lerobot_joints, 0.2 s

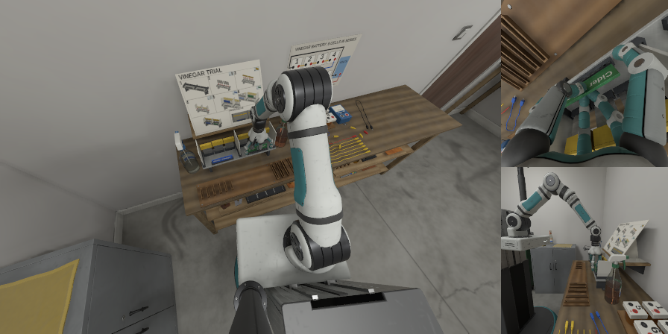R joints -9 41 99 -2 37 -2, 617 86 128, 5 -1 -100, 98 21 4, 4, tips 0 -9 147, 72 -23 147, 7 9 147, -7 9 147, -72 -24 147. Torso joints 788. Base. Head -5 58. Camera 12 182 892, 52 -5 -85, -9 -100 0
{"j1.pos": -9.2, "j2.pos": 41.2, "j3.pos": 99.1, "j4.pos": -1.7, "j5.pos": 37.0, "j6.pos": -1.5, "grip.pos": 3, "thumb_x.pos": 0.0, "thumb_y.pos": -8.6, "thumb_z.pos": 146.8, "index_x.pos": 71.7, "index_y.pos": -23.4, "index_z.pos": 146.7, "middle_x.pos": 6.5, "middle_y.pos": 8.7, "middle_z.pos": 147.2, "ring_x.pos": -6.9, "ring_y.pos": 8.9, "ring_z.pos": 147.2, "little_x.pos": -71.7, "little_y.pos": -23.7, "little_z.pos": 146.8, "t1.pos": 788.2, "forward.pos": 0.0, "left.pos": 0.0, "turn_left.pos": 0.0, "pan.pos": -5.1, "tilt.pos": 58.2}

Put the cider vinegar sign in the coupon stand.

{"j1.pos": -9.1, "j2.pos": 42.2, "j3.pos": 99.1, "j4.pos": -1.4, "j5.pos": 35.9, "j6.pos": -1.6, "grip.pos": 0, "thumb_x.pos": 0.0, "thumb_y.pos": -4.7, "thumb_z.pos": 144.9, "index_x.pos": 71.4, "index_y.pos": -23.3, "index_z.pos": 146.7, "middle_x.pos": 2.9, "middle_y.pos": 4.0, "middle_z.pos": 144.4, "ring_x.pos": -4.6, "ring_y.pos": 6.5, "ring_z.pos": 145.4, "little_x.pos": -71.6, "little_y.pos": -23.4, "little_z.pos": 146.7, "t1.pos": 788.2, "forward.pos": 0.0, "left.pos": 0.0, "turn_left.pos": 0.0, "pan.pos": -5.0, "tilt.pos": 58.2}
